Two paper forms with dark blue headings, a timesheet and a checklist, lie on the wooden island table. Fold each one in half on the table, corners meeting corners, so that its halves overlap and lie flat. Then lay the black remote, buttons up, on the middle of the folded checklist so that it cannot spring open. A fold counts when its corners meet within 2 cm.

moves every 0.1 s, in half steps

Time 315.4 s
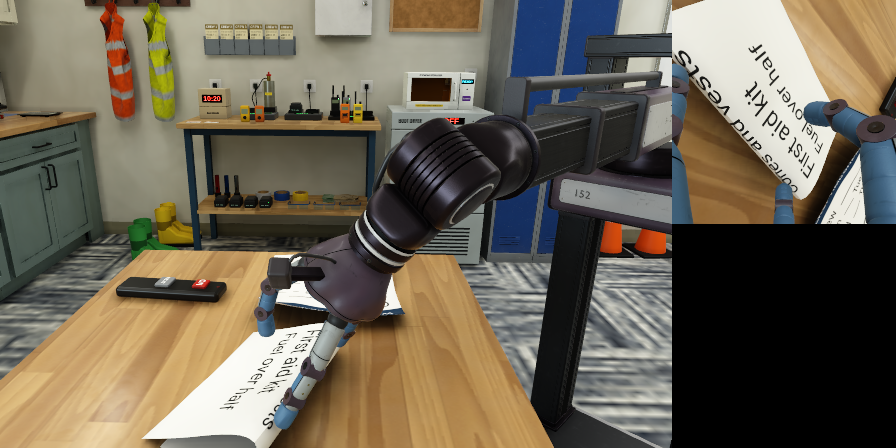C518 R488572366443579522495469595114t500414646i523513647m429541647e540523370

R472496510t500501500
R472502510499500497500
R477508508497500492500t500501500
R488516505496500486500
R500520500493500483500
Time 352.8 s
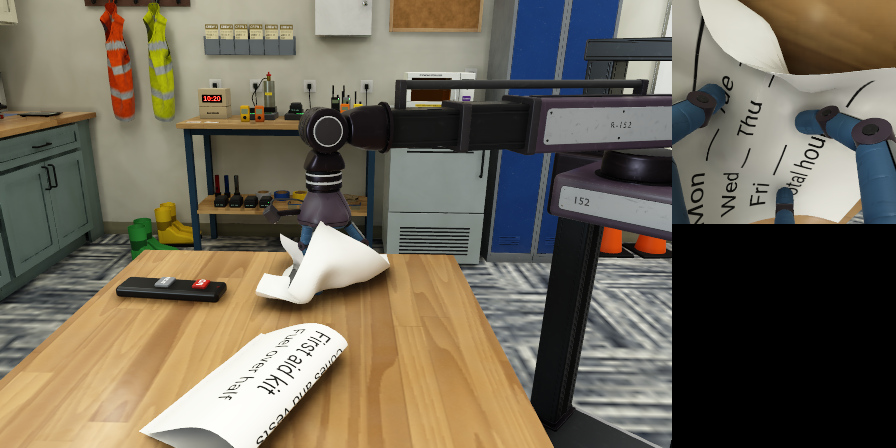C518 R496588447502600497521503598088t500447647i515510644m427543645e519527455

R499460502i505501503e501458494
R502446501i503501502e500448496
R500448500e499450497
R498466499e499464497
hold
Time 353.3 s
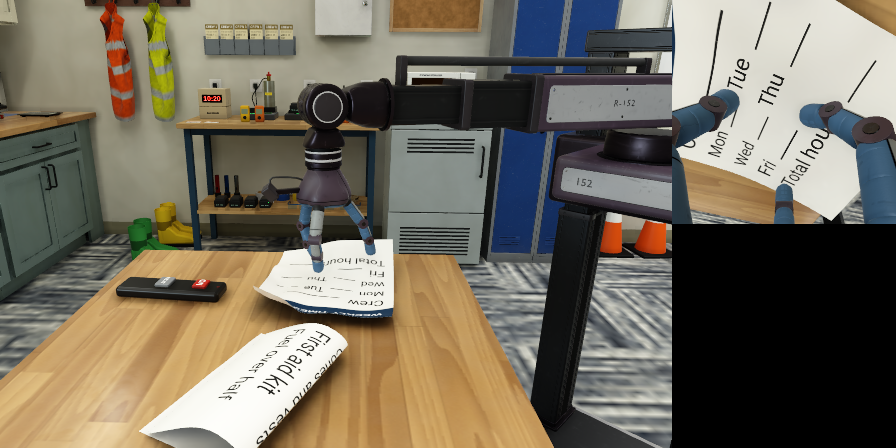C518 R496578447502600498521501598086t500453647i520511647m429541646e519517455

R500496500
hold
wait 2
Rt500512499m493504496
Rt500508499m487507492
Rt500504500m487507492
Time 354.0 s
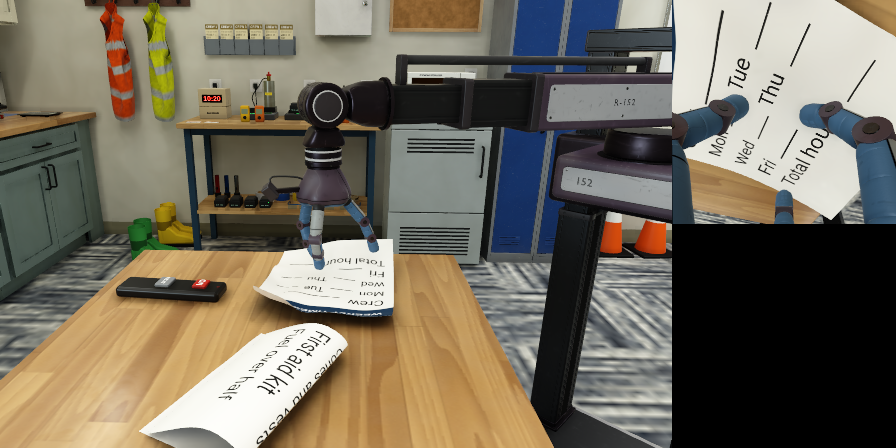C518 R496578447502600498521501598086t500461646i520511647m421546642e519517455

Rm487507491
Rm488507491
Rt500499500m488507490
Rm492505492
hold
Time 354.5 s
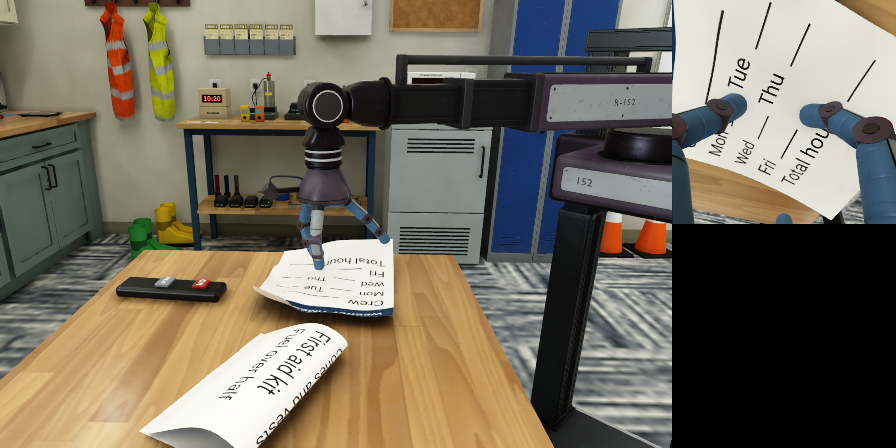C518 R496578447502600498521501598100t500459646i520511647m405555629e519517455

hold
R501500489506502501500
R504498475513506500500
R507498456523512503500
R508496443529514504500
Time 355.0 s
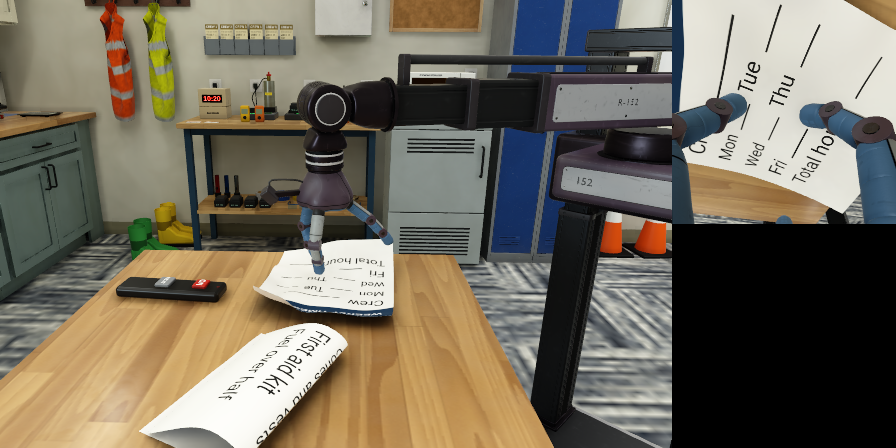C518 R496578443501600507525493597100t500459646i520511647m404555628e519517448

R509492437533516506500
R508488434535516507500
R510484433535516507500
R510480433535516507500
R510476435534516509500
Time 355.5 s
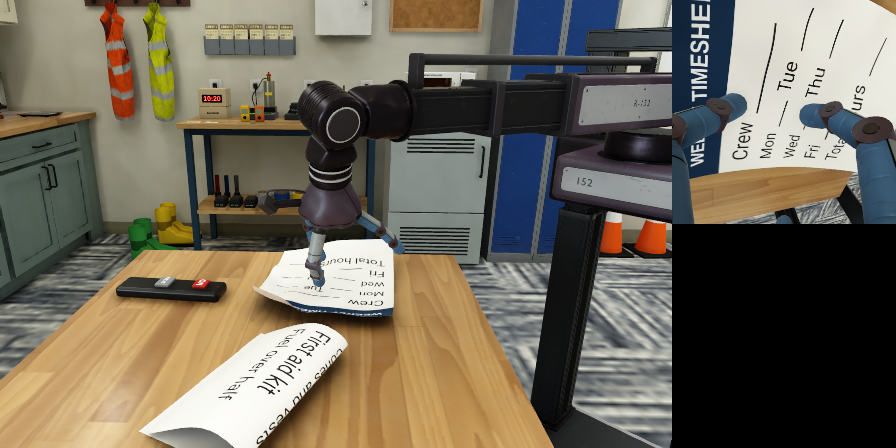C518 R498575429499594533537469588100t500459646i520511647m404555628e521517423

R508472434534516509500
R508468434533516511500
R508466434535516512500
R510462435535514512500
R509462437535514512500
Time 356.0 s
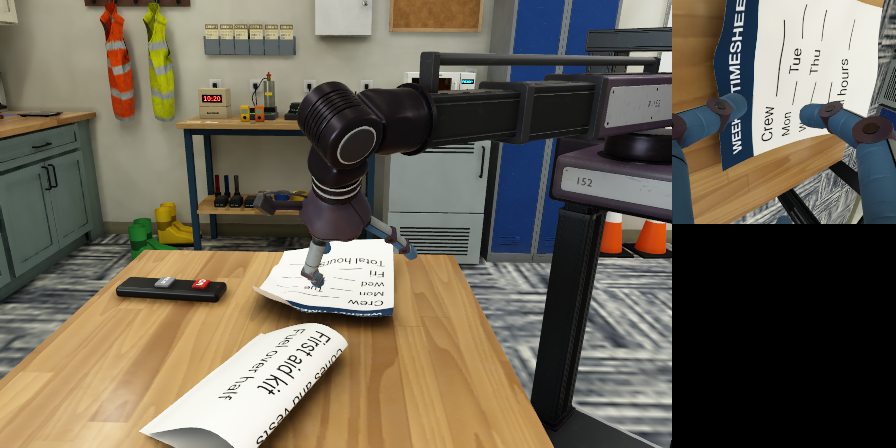C518 R500567415497582557550452572100t500459646i520511647m404555628e522517397

R508464446528512510500
R505470460520508509500
R503482477512504507500
R501492489505502503500
hold
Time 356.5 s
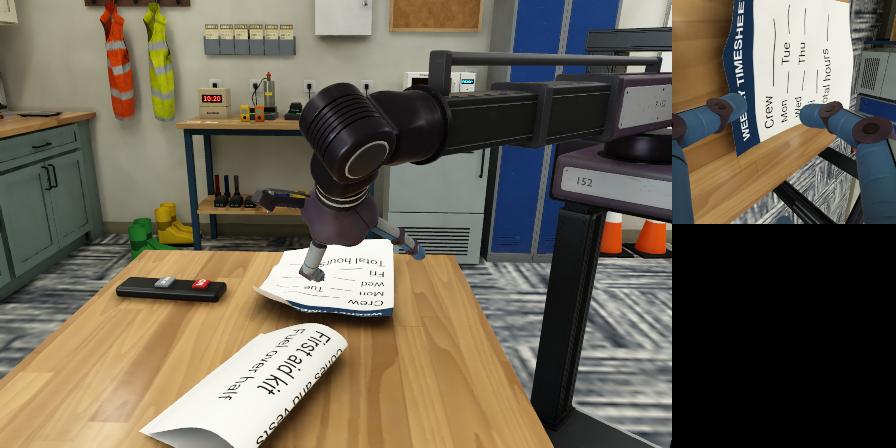C518 R501562408496574567556446563100t500459646i520511647m404555628e522517383

hold
hold
R499504502
R500516500e499516502
R500534500e499532502
R500552500e501546503
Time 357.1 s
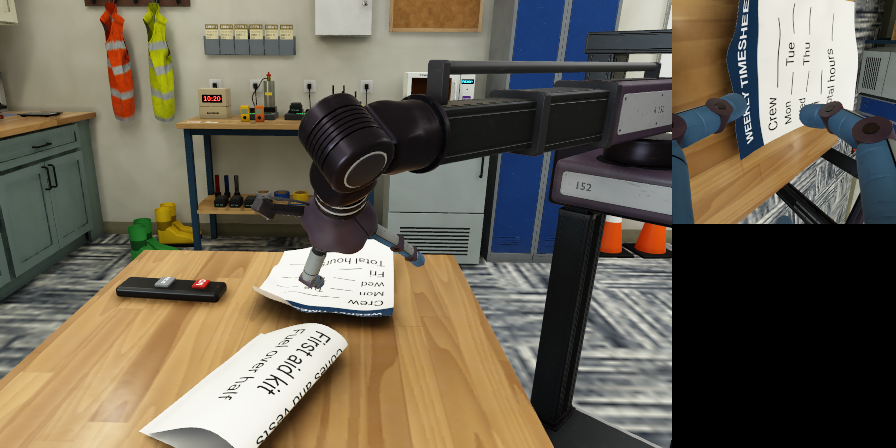C518 R501566408496574567556446563100t500459646i520511647m404555628e522519383

R500566500e499554506
R500568500e499554506
R500564500e500554504
R500554500e499554497
R500540500e499546493
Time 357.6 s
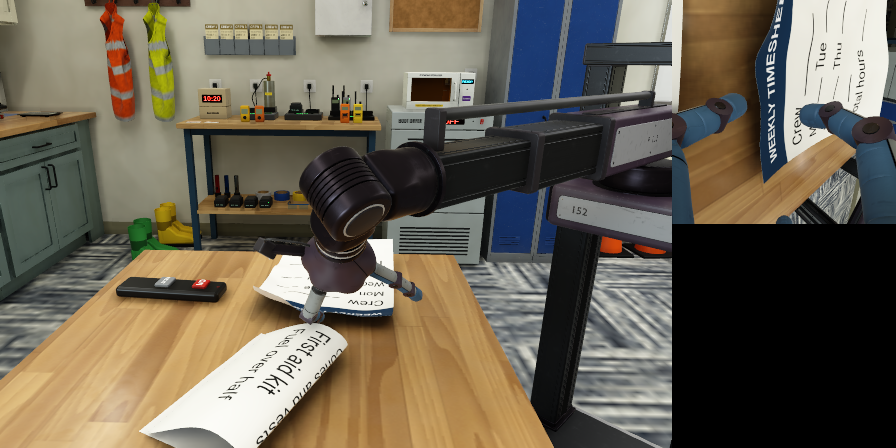C518 R501579408496575567556447563100t500459646i520511647m404555628e522532384

R500520500
hold
hold
hold
R500502509498500499500
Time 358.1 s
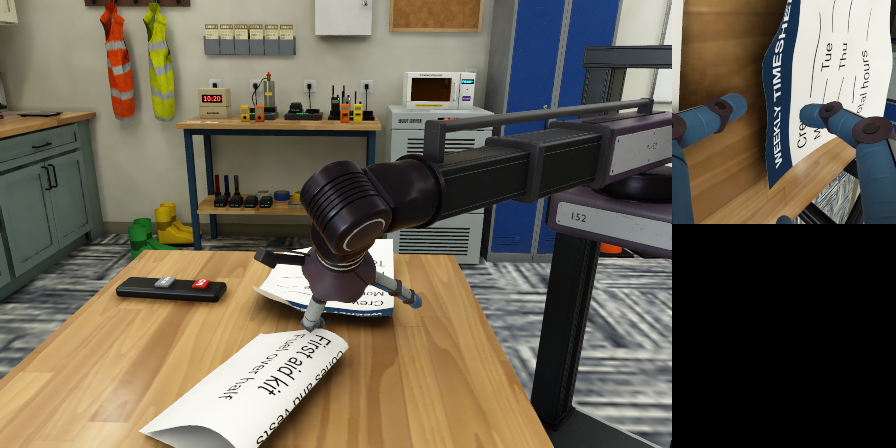C518 R501580408496574567556446563100t500459646i520511647m404555628e522535383

R501506519496500500500
R501506528494500499500
R502504530
R502502530
R503502529
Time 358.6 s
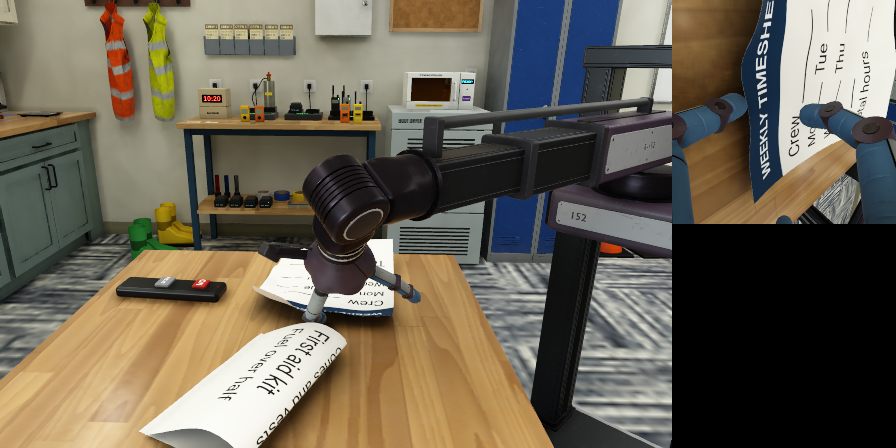C518 R501581414497576565556448564100t500459646i520511647m404555628e523534389

R500502521
hold
R499500502
hold
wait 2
R502500505499500502500
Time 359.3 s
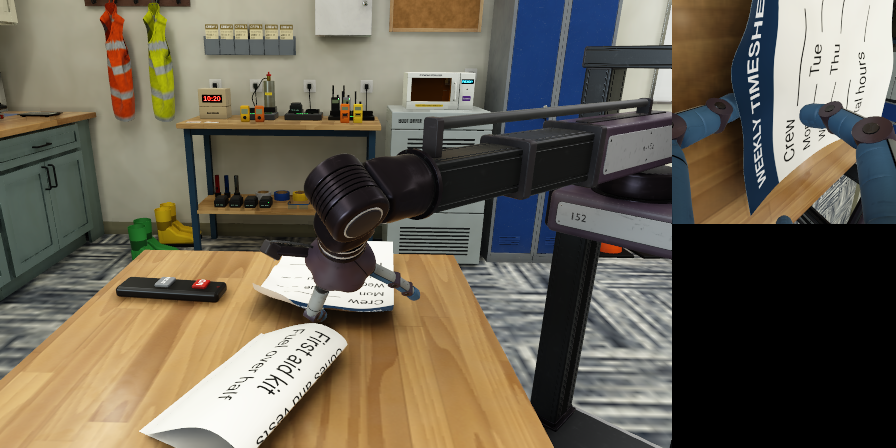C518 R501581416497576565556447564100t500459646i520511647m404555628e523535391

R502500513
R502500513499498502500
hold
hold
hold
Rt500511501i494496500
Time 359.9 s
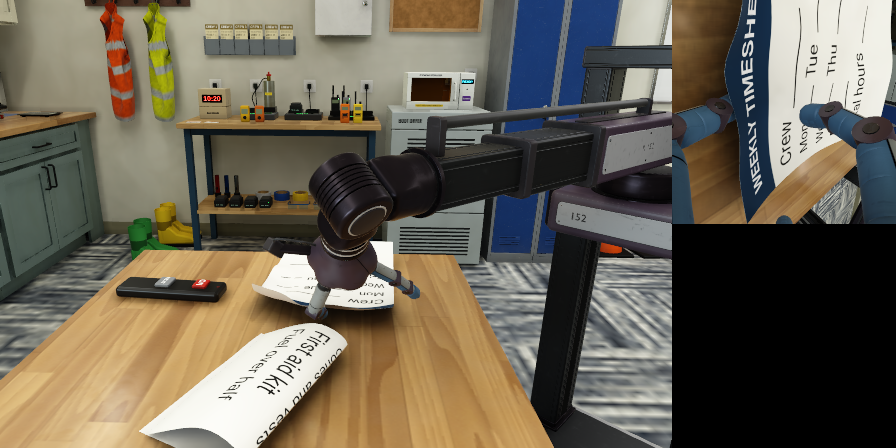C518 R501581418495576565556448565100t500459646i520511647m404555628e524535393

hold
Rt500512501
Rt500510500
Rt500508499
Ri499500500
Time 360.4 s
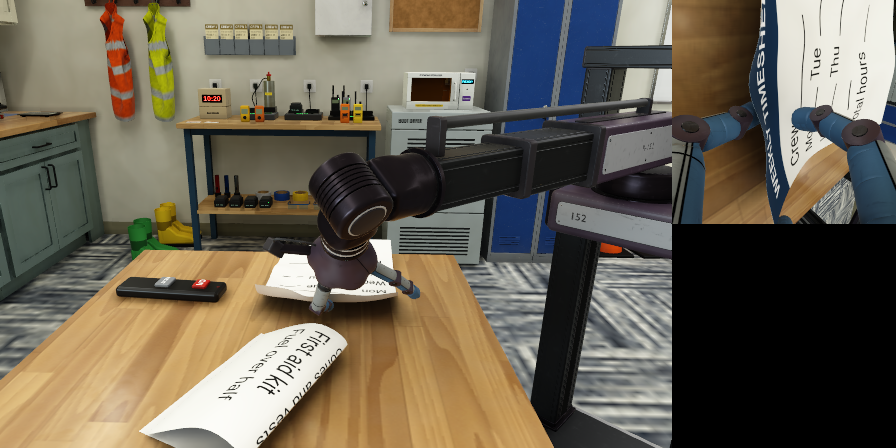C518 R502581418495576565556448565085t500475647i514508647m404555628e524535393

hold
hold
hold
Rt500508501i493496499
Rt500507502
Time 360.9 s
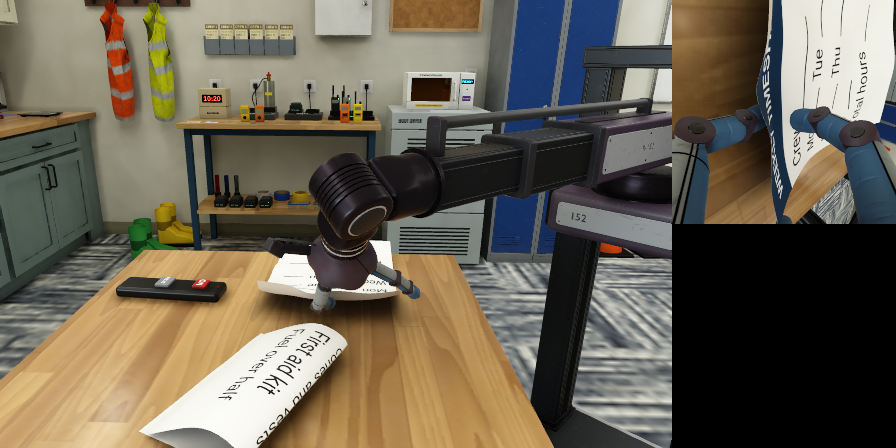C518 R502581418495576565556448565079t500481647i511506646m404555628e524535393

Rt500508501i493496498
Rt500509499i496498499
hold
hold
hold
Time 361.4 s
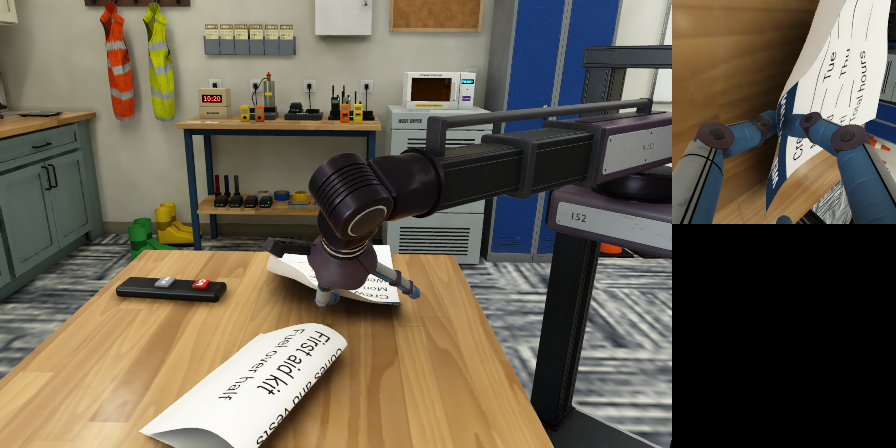C518 R502581418495576565556448565069t500490647i506504646m404555628e524535393

hold
hold
hold
hold
Rt500506497i498498498
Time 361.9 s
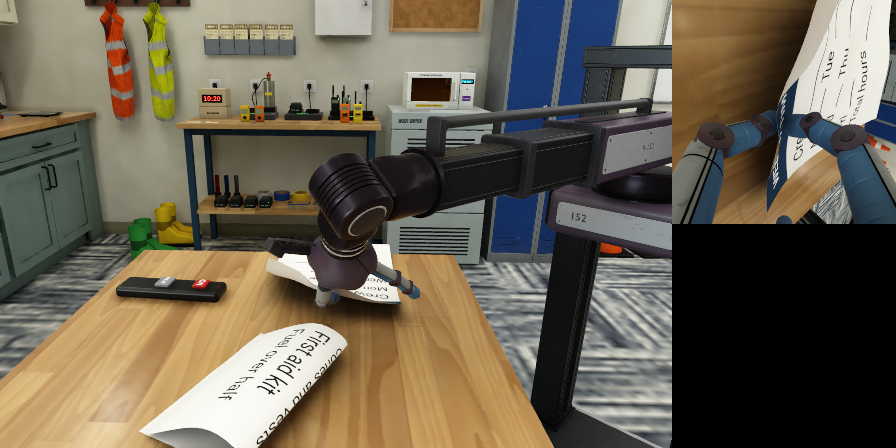C518 R502581418495576565556448565069t500490647i506504646m404555628e524535393

hold
hold
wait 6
R500496500
R500486500e500486500
R500472500e500472500
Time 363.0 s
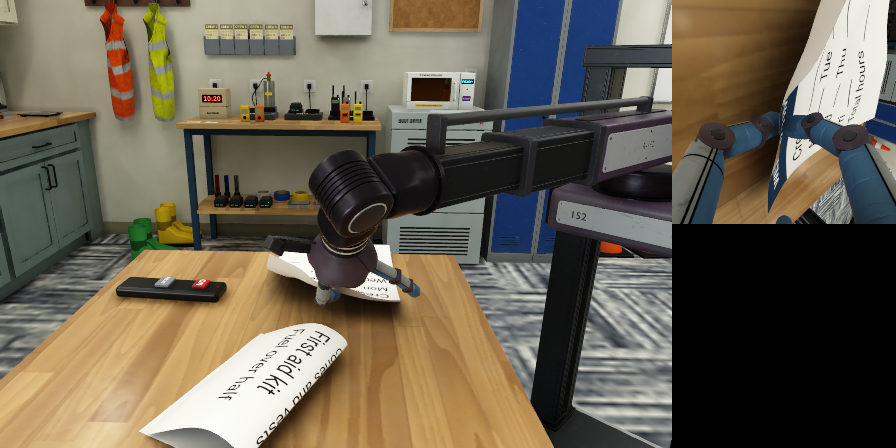C518 R502580418495576565556448565069t500491647i505505645m404555628e524534393

R500456500e500458500
R500444500e499450497
R500432500e501446494
R500432500e501446494
R500436500e500446496
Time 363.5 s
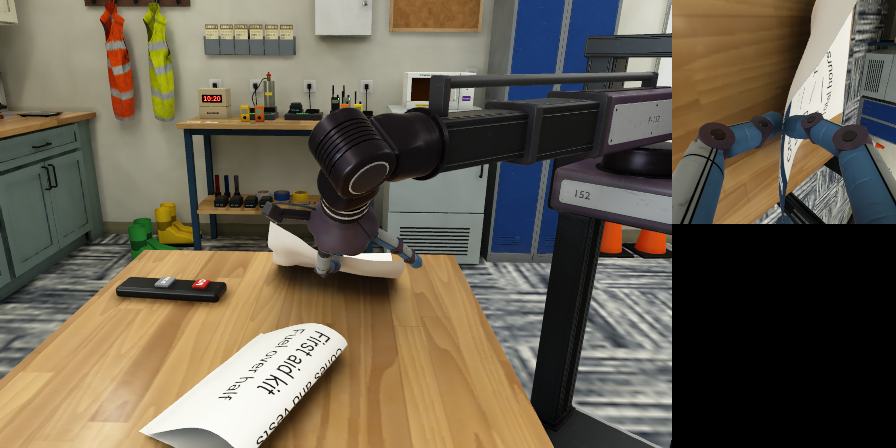C518 R502568418495575566556447564069t500491647i505505645m404555628e524523392

R500438500e501446498
R500438500e500446500
R500438500e500446500
R500438500e501446498
R500440500e500446500
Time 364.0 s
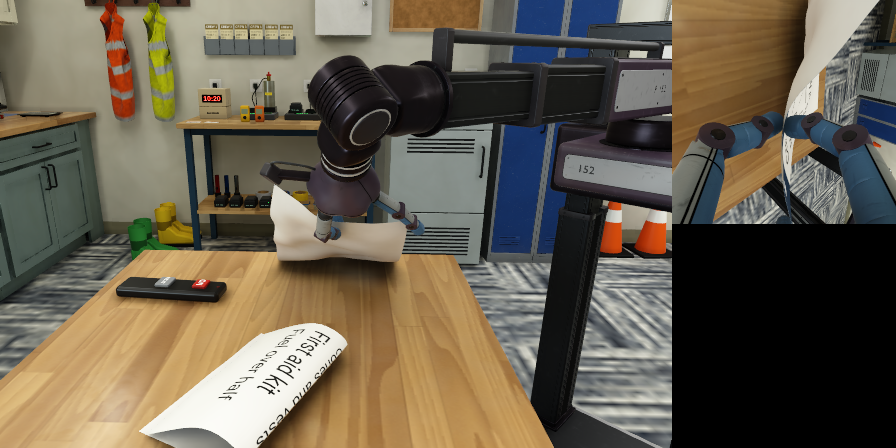C518 R502555418495575566556447564069t500491647i505505645m404555628e524511392

R500440500e500446500
R500446500e500446504
R500458500e499454506
R500476500
hold
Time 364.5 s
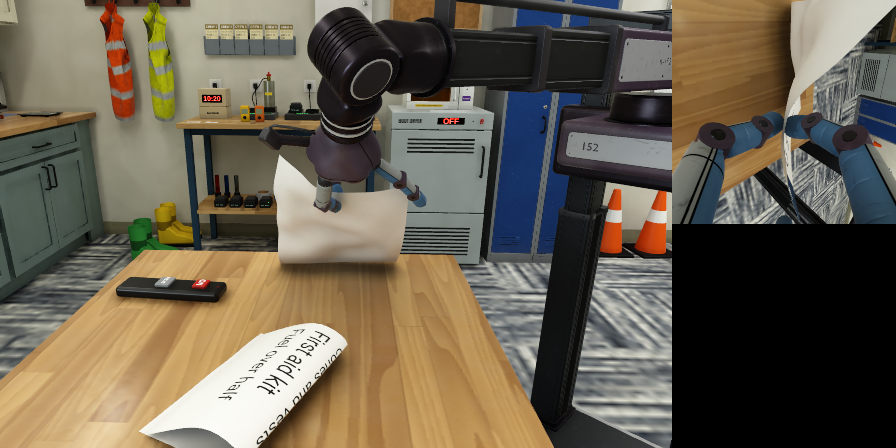C518 R502546418495576565556448565069t500491647i505505645m404555628e524500393

Ri498497499
hold
hold
hold
R500498500
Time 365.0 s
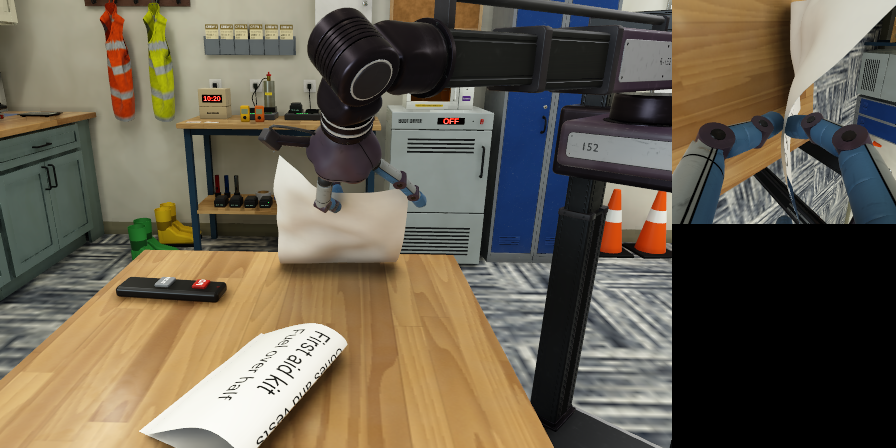C518 R502547418495576565556448565069t500491647i505505645m404555628e524500393

R500490500e500490500
R500478500e499478502
R500464500e500464500
R500450500e499454497
R500438500e500448496
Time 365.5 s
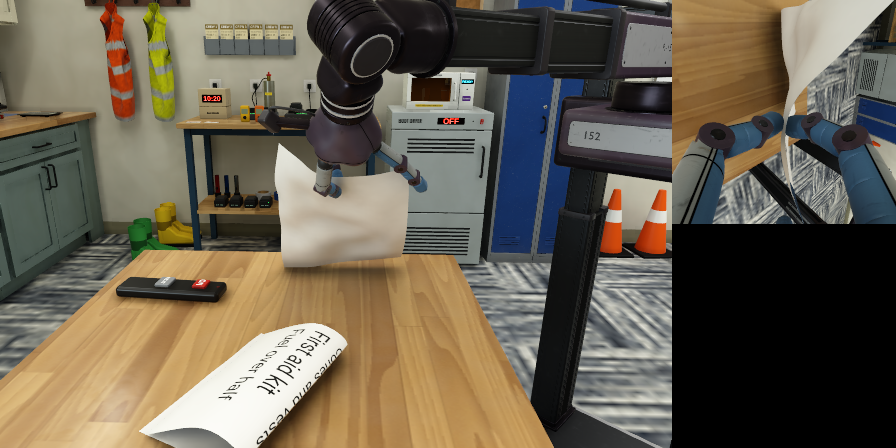C518 R502540418495576565556448565069t500491647i505505645m404555628e524494393

R500432500e499446493
R500434500e500446496
R500438500e499446497
R500438500e500446500
R500436500e499446497
